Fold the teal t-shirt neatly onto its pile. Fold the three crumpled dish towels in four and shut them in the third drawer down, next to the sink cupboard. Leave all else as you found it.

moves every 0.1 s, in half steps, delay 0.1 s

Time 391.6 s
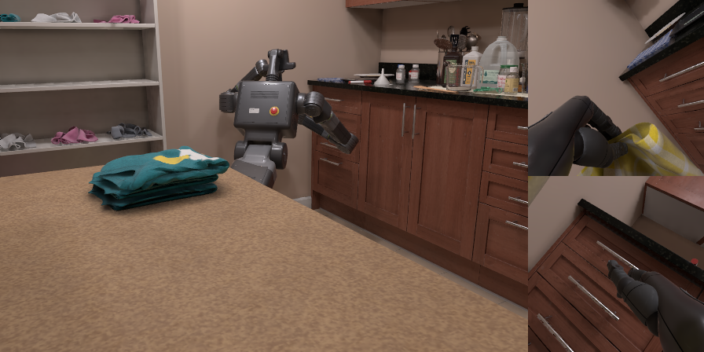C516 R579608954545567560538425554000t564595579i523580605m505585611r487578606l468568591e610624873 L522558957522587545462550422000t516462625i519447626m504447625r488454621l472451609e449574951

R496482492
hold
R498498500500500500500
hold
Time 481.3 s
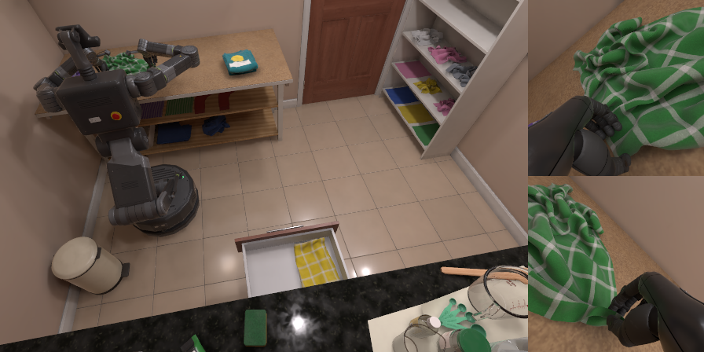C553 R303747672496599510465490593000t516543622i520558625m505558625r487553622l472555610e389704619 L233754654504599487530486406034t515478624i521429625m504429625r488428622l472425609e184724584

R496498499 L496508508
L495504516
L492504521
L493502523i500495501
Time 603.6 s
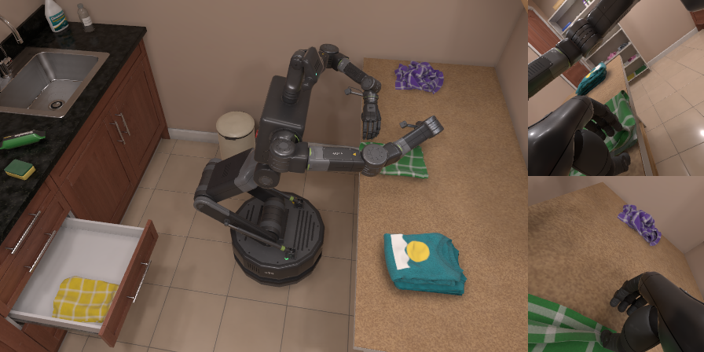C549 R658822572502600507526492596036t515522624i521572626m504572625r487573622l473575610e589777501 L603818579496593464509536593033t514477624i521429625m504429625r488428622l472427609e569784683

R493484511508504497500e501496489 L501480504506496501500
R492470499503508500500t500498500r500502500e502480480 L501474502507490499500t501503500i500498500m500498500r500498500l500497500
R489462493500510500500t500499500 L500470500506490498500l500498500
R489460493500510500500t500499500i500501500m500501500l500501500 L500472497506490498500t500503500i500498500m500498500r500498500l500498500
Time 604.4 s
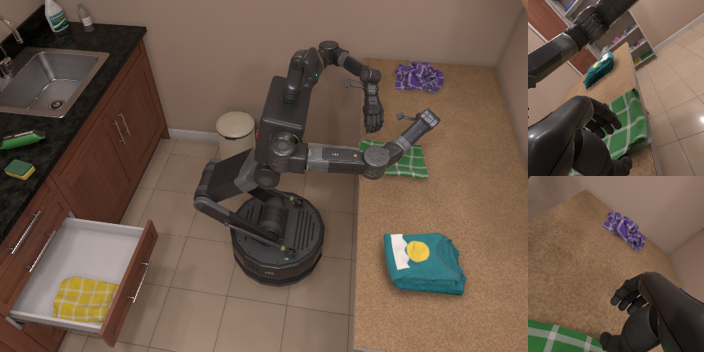C549 R656810573505599511535488593041t515519624i521575626m504575625r487575622l473577610e589772494 L605809580501596472498528596041t515482624i521425625m504425625r488425622l472423609e569780684

hold
L499498498
B499500500
B491504500
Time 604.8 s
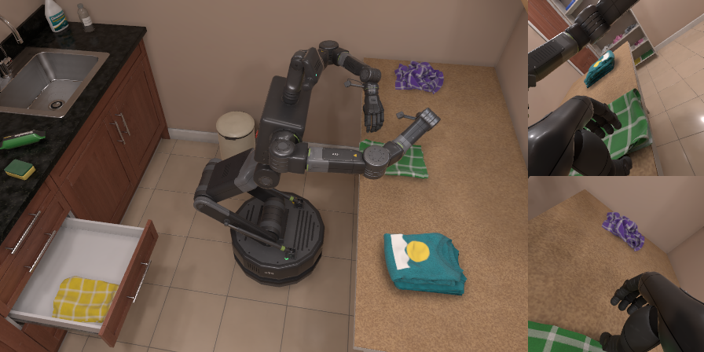C549 R656810573504599511535488593041t515519624i521575626m504575625r487575622l473577610e589771493 L605808581501596472497528596041t515482624i521425625m504425625r488425622l472423609e569780684

B478510500
R491494502 B464516499
B457518499
B457518499
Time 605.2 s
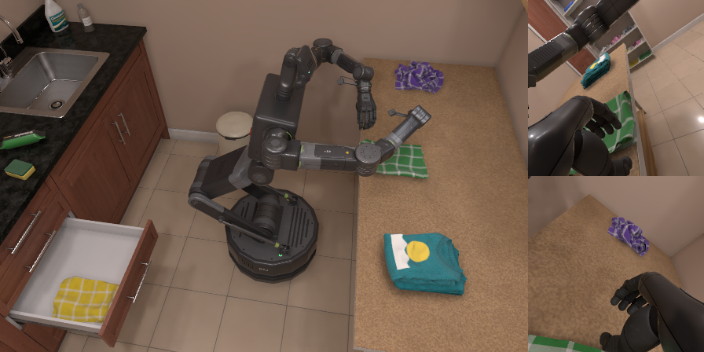C549 R646810579504599511535488593041t515519624i521575626m504575625r487575622l473577610e581771498 L595808587500596473498527596041t515482624i521425625m504425625r488425622l472423609e561780689

B466515500
B480509500
hold
hold
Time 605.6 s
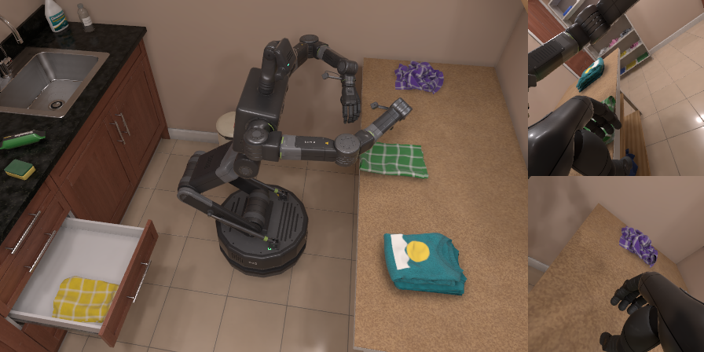C549 R633810588505599511535488593041t515519624i521575626m504575625r487575622l473577610e568771508 L582808596501596472498528596041t515482624i521425625m504425625r488425622l472423609e549780698

hold
hold
hold
hold
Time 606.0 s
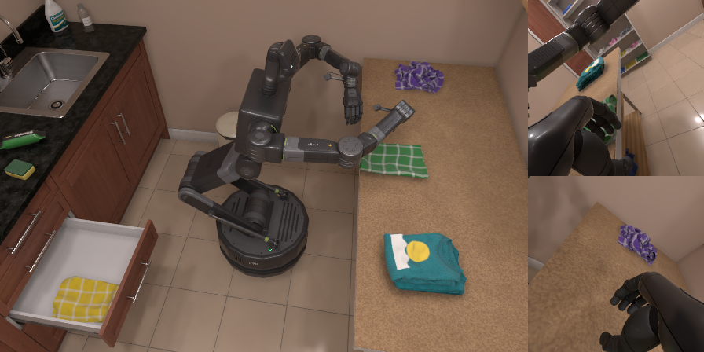C549 R635810586504599511535488593041t515519624i521575626m504575625r487575622l473577610e568771507 L584808594500596473498527596041t515482624i521425625m504425625r488425622l472423609e549780698

hold
hold
hold
hold
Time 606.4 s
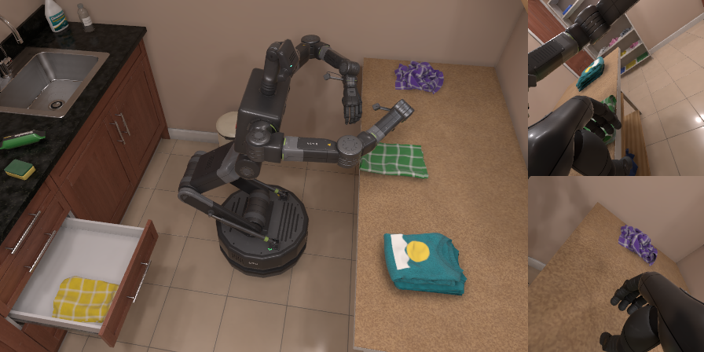C549 R635810587504599511535488593041t515519624i521575626m504575625r487575622l473577610e568771507 L584808595500596472498528596041t515482624i521425625m504425625r488425622l472423609e549780698

R489492480502508499500i500501500m500501500r500501500 L500498497500492500500i500499500m500499500r500499500l500499500
R483490462503516498500t500499500l500501500 L505498493500486500500t500501500
R477488452503518498500 L507496487499482498500
R474490451503520498500t500499500i500501500m500501500r500501500l500501500 L509496485499480498500i500499500m500499500r500499500l500499500
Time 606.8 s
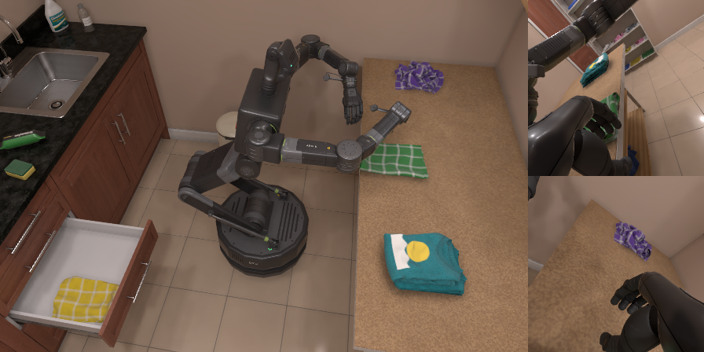C549 R633809582506599512542486590042t515518624i521576626m504576625r487576622l473578610e567770501 L585808594502596472491528596043t515482624i521425625m504424625r488424622l472422609e549780698

R473490450503522498500t500499500 L510498487500478500500
R472490448503524498500t500498500i500501500m500501500r500501500l500501500e472478433 L510498487500478500500t500501500i500499500m500499500r500499500l500498500
R468492446504526499500t500499500e469476432 L510498484499476498500i500499500l500499500
R465494443506526498500t500498500i500501500m500501500r501502500l500502500e465476433 L511498481499474498500t500502500i500498500m500499500r500498500l500499500
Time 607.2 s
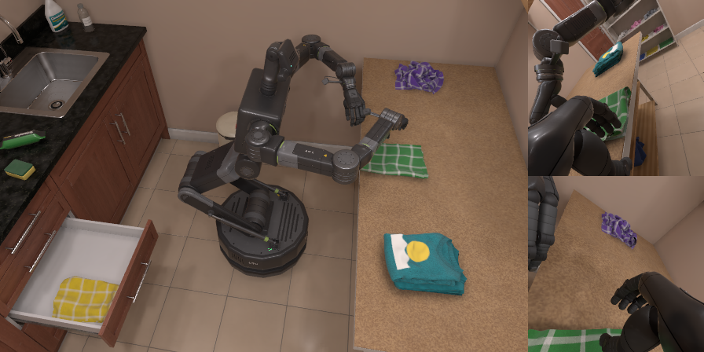C549 R627808571511599513557483581045t515517624i521577626m504577626r487577622l473579610e561767485 L588808591507596473475528593044t515483624i521424625m504423625r488423622l472420609e549779697

R461498441505528496500t500499500e461480434 L513498477500472500500m500499500
R460494440505530496500t500498500i500502500m500502500 L517496476502470499500t500502500m500498500l500498500
R456498441506532498500t500499500r500501500 L516500475500468500500
R455498444505532496500t500499500l500501500 L516498475499468498500i500499500r500499500
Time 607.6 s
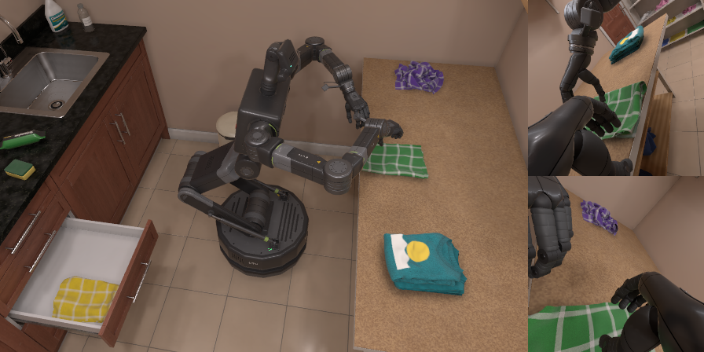C549 R619807558517598514572478566048t515515624i521578626m503578626r488579622l473580610e553763471 L592808587513596475456528585048t515485624i521422625m504422625r488421622l472419610e554781695

R456500448505532496500 L515500473499470498500
R457502452505532496500t500499500i500501500r500501500l500501500 L516502472499470498500t500501500
R457508455502530496500 L518508471498470497500
R458512459502528496500m501501500l500501499 L515510470499472496500i500499500m500499500r500499500l500499500
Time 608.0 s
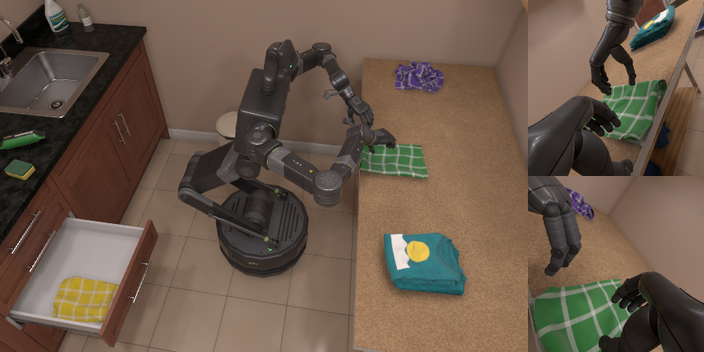C549 R610808547524596513585473546049t515515624i521579626m503579626r488580622l473581610e544764460 L596809581519596477438530573049t515485624i521421625m504421625r488421622l472419609e561785688

R457518465502526496500 L513512472499474498500
R460518468500524497500t500499500i500501500m500501500r500501500l500501500 L513514472499476498500
R463518473500522497500e484512487 L512514473500478497500e531518455
R466518476500520497500e487512490 L510514477500480497500t500501500i500499500r500499500e526516456
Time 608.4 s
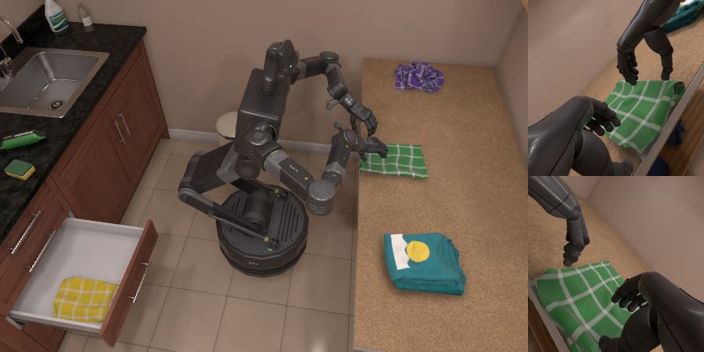C549 R602811539529595509591470528051t515514624i521580626m504580626r488580622l473583609e538769454 L599812575524595480426531559050t515486624i521420625m504420625r488420622l472418610e569791678

R465518479500520497500e491516492 L510512477499482498500
R469516484500518497500 L509514480499484498500
R481508489500510497500 L506506488
L500500497500496500500
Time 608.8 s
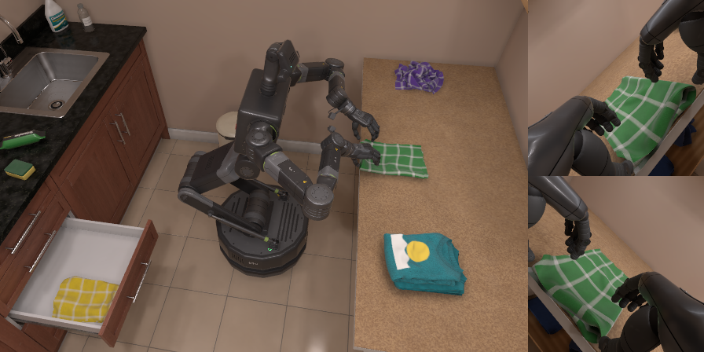C549 R595815535532595506593467515051t515514624i521580626m504580626r488581622l473583609e535772452 L602815570528595483419533549052t515487624i521420625m504420625r488419622l472418610e574795669

hold
hold
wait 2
R500500503 L498500501
hold
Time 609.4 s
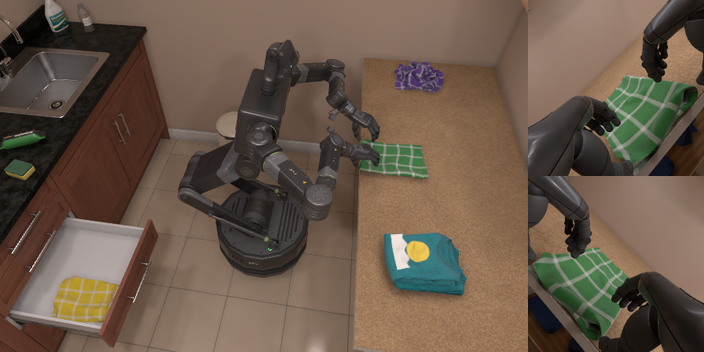C549 R595815535532594505593467515051t515514624i521580626m504580626r488581622l473583609e535773452 L602815570528595483419532548052t515487624i521420625m504420625r488419622l472418610e575795668

hold
R500498500
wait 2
R498508501 L500508503
R498518501t500499500i500501500m500501500r500501500l500501500 L500518503m500499500l500499500
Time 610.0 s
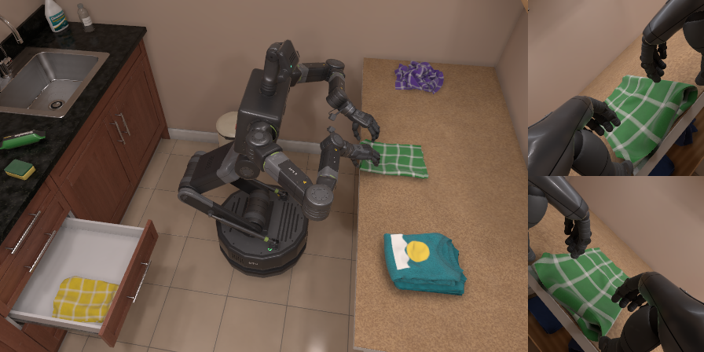C549 R596816535532594505593467515051t515514624i521580626m504580626r488581622l473583609e535773452 L602816570528595483419532548052t515487624i521420625m504420625r488419622l472418610e575795668

R498526501 L500526503
R500530503 L498530501t500501500i500499500m500499500r500499500
R500534503 L498532501
R498532501 L500532503
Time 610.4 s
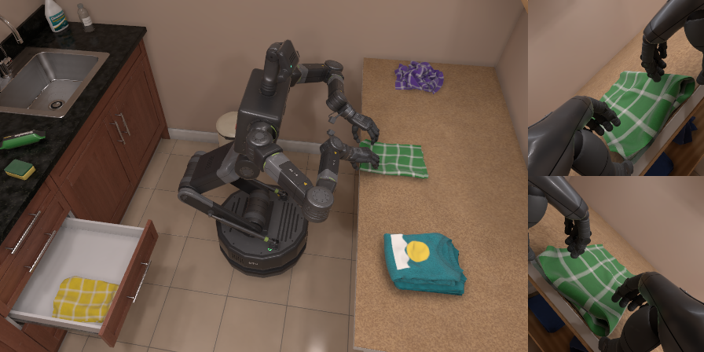C549 R596821535532595505593467515053t514513624i521581626m504581626r488581622l473584609e536777453 L602821571528595483419532548052t515487624i521419625m504419625r488419622l472417609e573798669

R498528501e502512506 L500528503
R498522501 L498522501
R498512501 L498510501
L498506501
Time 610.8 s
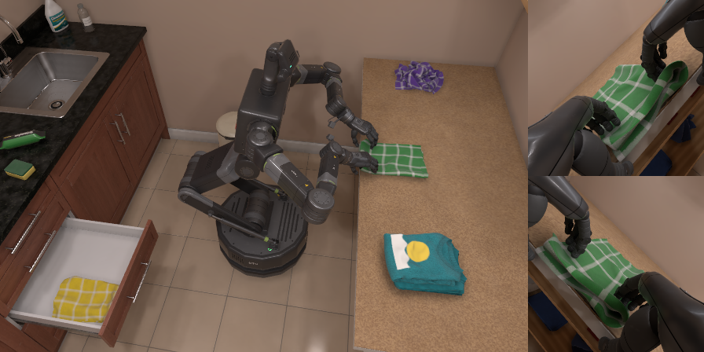C549 R596827536533594505593467515053t514513624i521581626m504581625r488583622l473584609e536780453 L603827571528594483419533548053t515487624i521419625m504419625r487418622l472417609e571801670

hold
hold
Rr499498500
Rt501502500i500498500m500498500r500497500l500498500 Lt500498500i500502500m500502501r500502500l500502500
R496504501500500500500t501505500m500499500r500493500l500494500 L496504501499500498500t501495500m500501500r500506500l500505500
